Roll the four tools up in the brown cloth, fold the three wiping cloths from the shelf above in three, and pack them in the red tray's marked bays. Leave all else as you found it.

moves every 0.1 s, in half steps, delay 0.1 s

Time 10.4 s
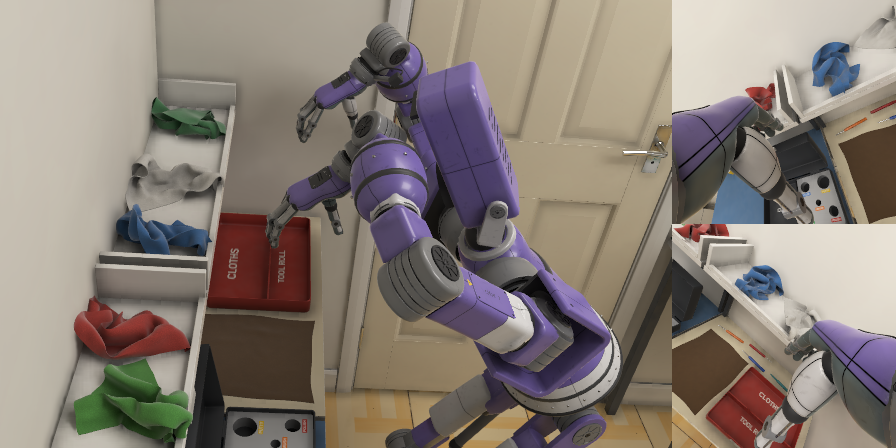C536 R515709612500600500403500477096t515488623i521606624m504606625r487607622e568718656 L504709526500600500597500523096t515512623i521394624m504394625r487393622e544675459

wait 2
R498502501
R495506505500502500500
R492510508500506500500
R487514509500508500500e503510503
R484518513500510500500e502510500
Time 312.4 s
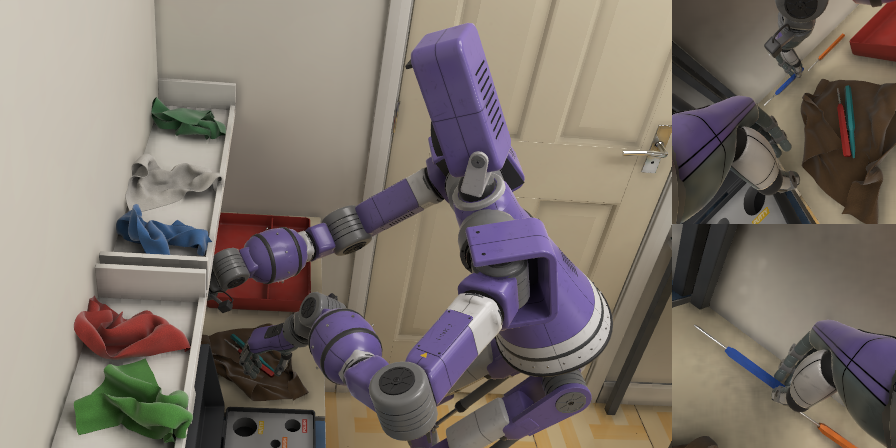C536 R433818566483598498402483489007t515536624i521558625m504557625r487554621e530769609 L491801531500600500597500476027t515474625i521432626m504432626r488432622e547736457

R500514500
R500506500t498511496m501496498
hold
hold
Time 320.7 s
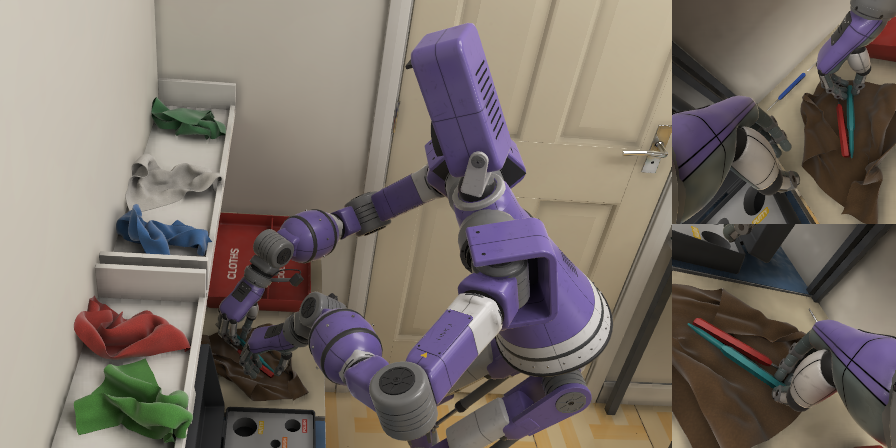C536 R474822572500600500430500429007t515537624i521559625m504558625r487554622e544778641 L491801531500600500597500476027t515474625i521432626m504432626r488432622e547736457

hold
hold
hold
hold
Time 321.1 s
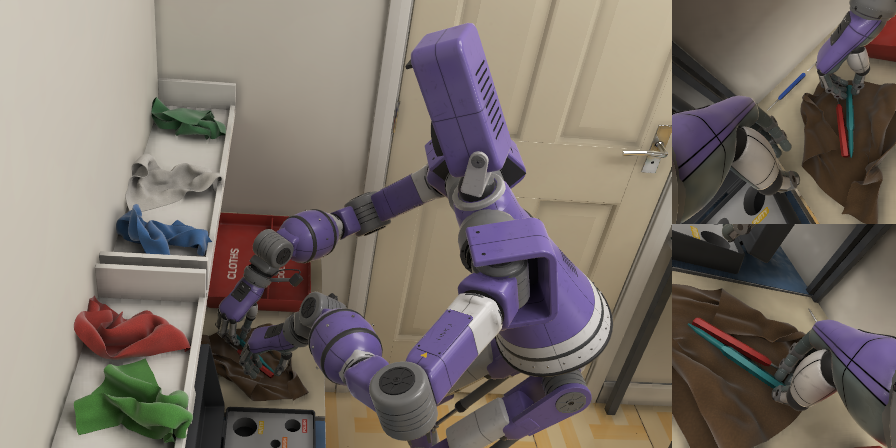C536 R473822572500600500430500429007t515537624i521559625m504558625r487554622e544778640 L491801531500600500597500476027t515474625i521432626m504432626r488432622e547736457

R500498502500502500500
R498492501
R495486505500502500500
R493480504500502502500
R492478508500504500500
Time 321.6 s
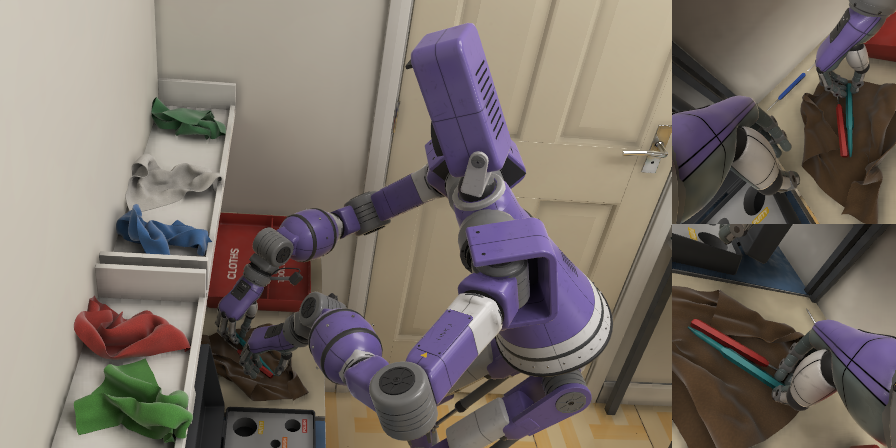C536 R473820573500600500429500429006t515537624i521558625m504558625r487554622e544778641 L491801531500600500597500476027t515474625i521432626m504432626r488432622e547736457

R492476508500504500500t501506498i500497500m500499501r500499500
R492478506t501505498m500500501
R495484505502502500500t500498502i501501502m500499502r500497500e492490508
Ri500498501m500497501
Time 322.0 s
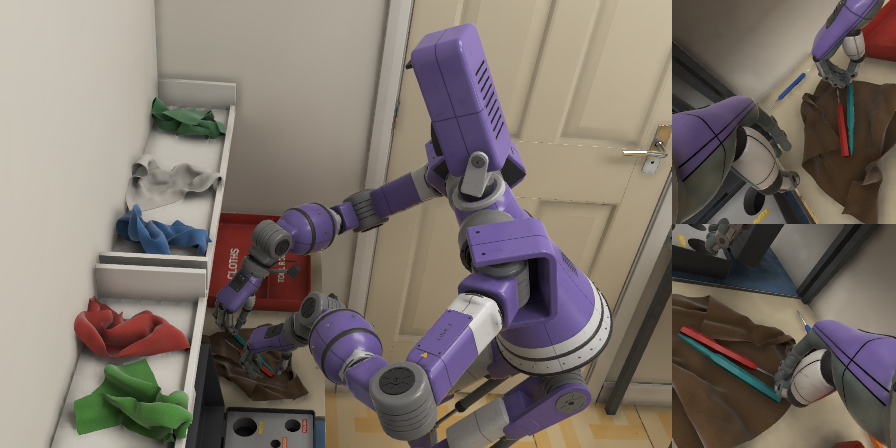C536 R471816574500600500428499431000t515545622i521555624m504554624r487553622e543776641 L491801531500600500597500476027t515474625i521432626m504432626r488432622e547736457

Rt500499502i500497501
Ri500495500m500497500
R500500500t500504499i500497499m500499500
Rt501510497i500494498m500497499
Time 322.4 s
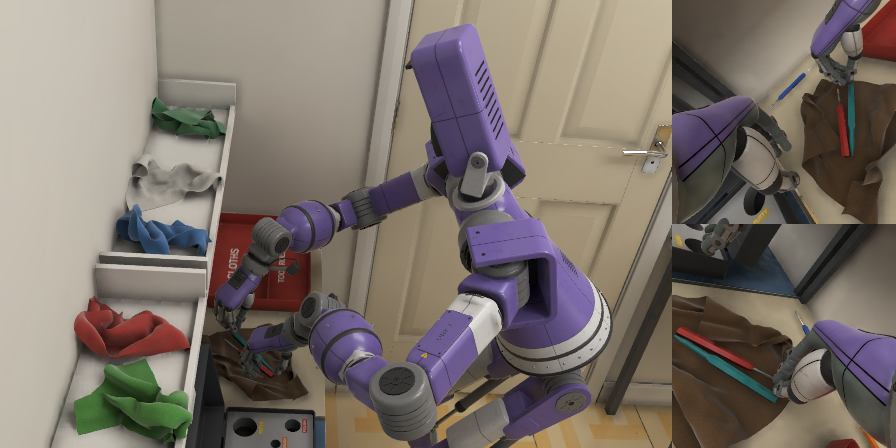C536 R471815574500600500427500432000t515542625i521554626m504551625r487551622e542776642 L491801531500600500597500476027t515474625i521432626m504432626r488432622e547736457

Rt501515495i499492497m500496498
Rt501506498i500496498m500498499
Rt501503499i499497499m500499500
hold
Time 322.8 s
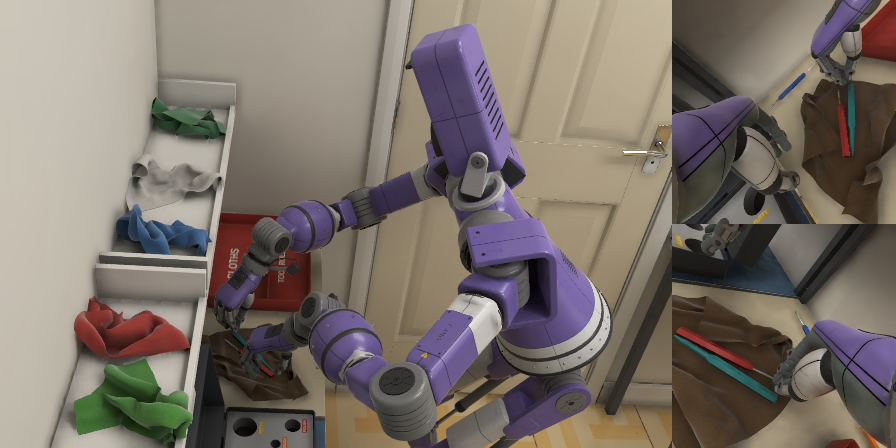C536 R471815574500600500427500431000t515545624i521553626m504550625r487551622e542776642 L491801531500600500597500476027t515474625i521432626m504432626r488432622e547736457

hold
Rt501503499i500497499m500500499r500501500
Rt500497500i500503500m500505500r500506500
Rt500489500i500510500m500507499r500511500
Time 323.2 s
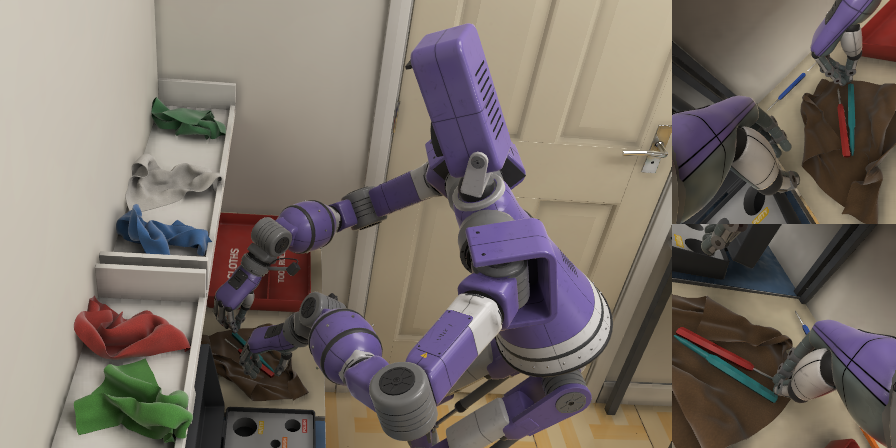C536 R471815574500600500427500431000t515543624i521553626m504551625r487551622e542776642 L491801531500600500597500476027t515474625i521432626m504432626r488432622e547736457

Rt500486500i500509499m500512500r501508499
Ri500508499m500510500r500509500
Ri500504500
hold
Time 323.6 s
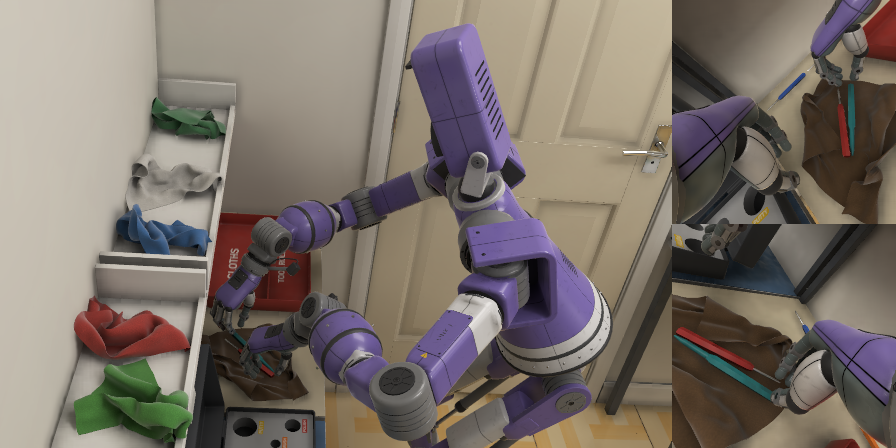C536 R471815574500600500427500431016t515531624i521562625m504562625r488561621e542776642 L491801531500600500597500476027t515474625i521432626m504432626r488432622e547736457

hold
Rr500501500
R505502497
R510502494
R512504493500502500500
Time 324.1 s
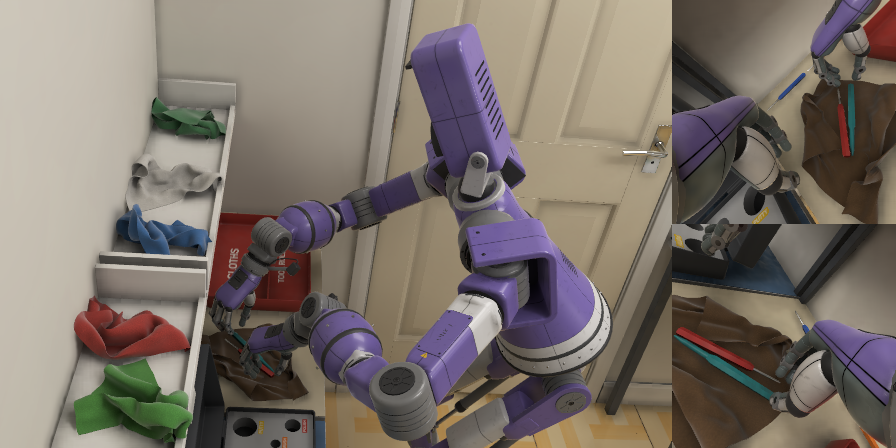C536 R471815574500600500427500431020t515529624i521565626m504564625r487565621e542776642 L491801531500600500597500476027t515474625i521432626m504432626r488432622e547736457

R515506491
R517508490
R517510490500502500500
R512516495
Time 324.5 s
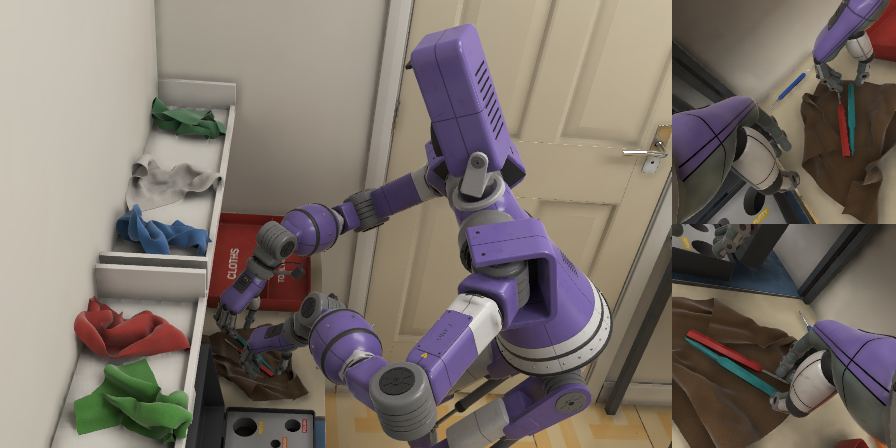C536 R474816573500600500427500432021t515529624i521565626m504564625r487565621e543777642 L491801531500600500597500476027t515474625i521432626m504432626r488432622e547736457

R507522498
R502520499
R500516500
R500512500
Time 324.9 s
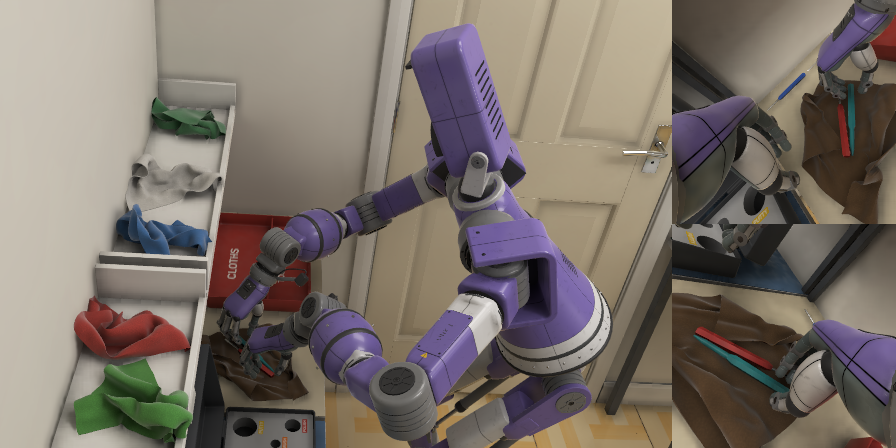C536 R476820572500600500426500433021t515529624i521565626m504564625r487565621e545779642 L491801531500600500597500476027t515474625i521432626m504432626r488432622e547736457

R500506500
R500502500
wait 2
R500502500
R500504500
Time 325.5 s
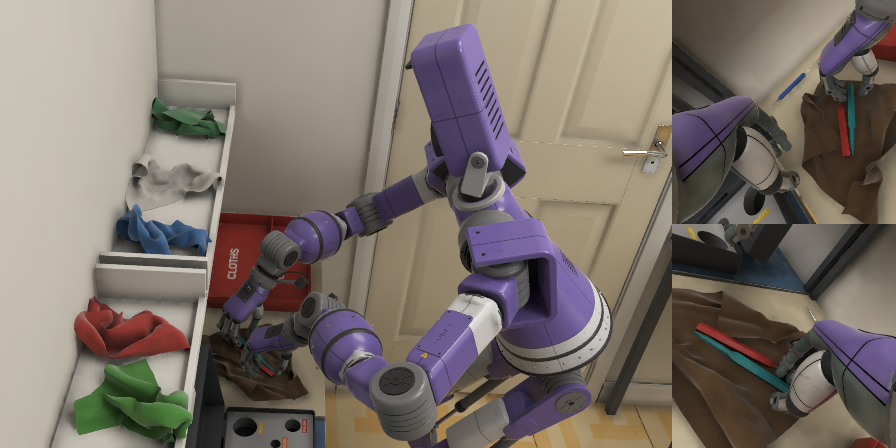C536 R476821572500600500426500433021t515529624i521565626m504564625r487565621e545779641 L491801531500600500597500476027t515474625i521432626m504432626r488432622e547736457

R500506500
R500508500
R500508500
hold
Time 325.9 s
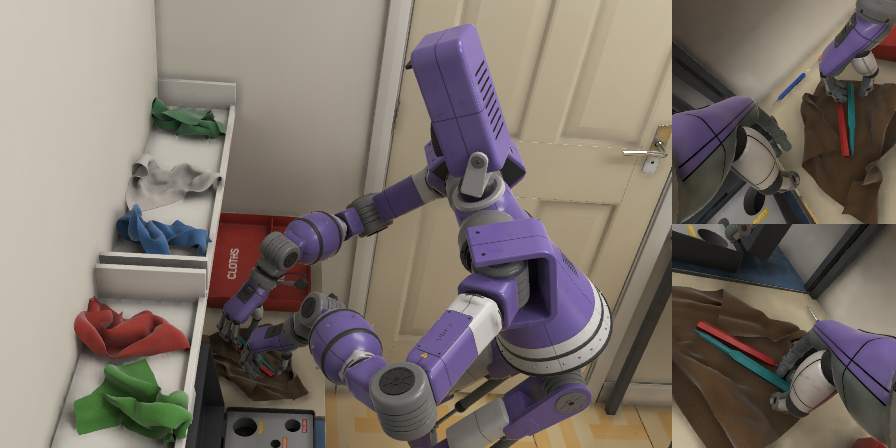C536 R476822572500600500426500433020t515529624i521565626m504564625r487565621e546779641 L491801531500600500597500476027t515474625i521432626m504432626r488432622e547736457

R500500500
hold
hold
Ri500501500
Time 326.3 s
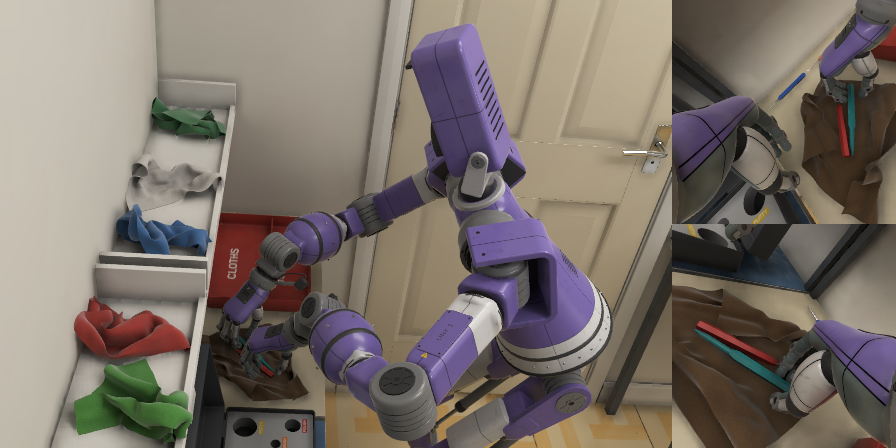C536 R476822572500600500426500433020t515529624i521564625m504564625r487565621e545779641 L491801531500600500597500476027t515474625i521432626m504432626r488432622e547736457

hold
hold
Rt500504500i500495500m500496500r500496500
Rt500505500r500495500
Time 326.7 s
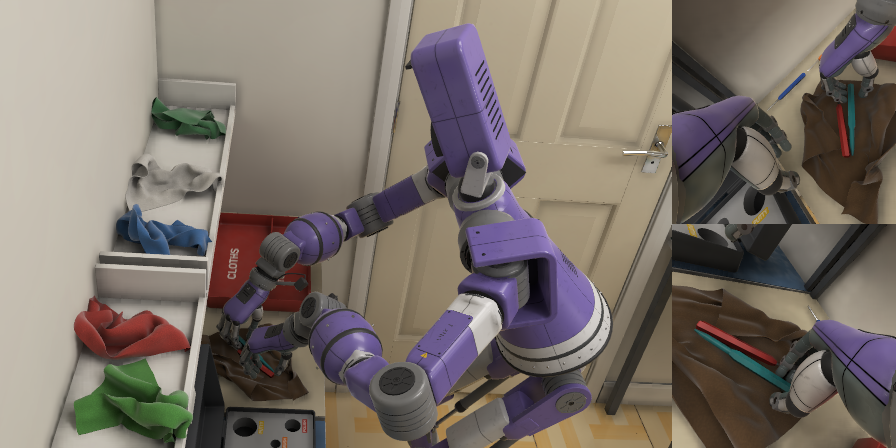C536 R476822572500600500426500433021t515529624i521565625m504564625r487565621e545779641 L491801531500600500597500476027t515474625i521432626m504432626r488432622e547736457

R498502500i500495500m500495500
Rt500504500i500494500m500495500r500495500
R500502500t500504500i500494500m500495500r500495500
Rt500499500i500498500m500495500r500495500
